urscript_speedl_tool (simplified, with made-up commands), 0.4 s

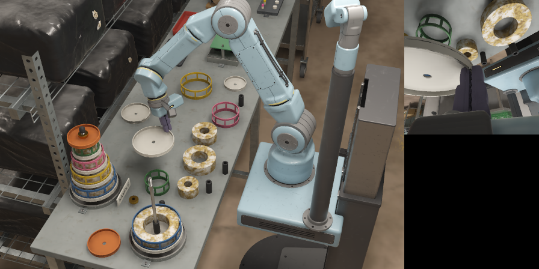R -149 1200 1346, 21 95 -23, 74 0 68, 1. Base. Camera 1382, -2 68 74, 100 3 0

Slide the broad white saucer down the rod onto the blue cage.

speedl(in_tool([-0.187, -0.113, -0.102, 0.00, 0.00, 0.00]), a=5)
rq_move(255)
set_base([0.000, 0.000, 0.000])
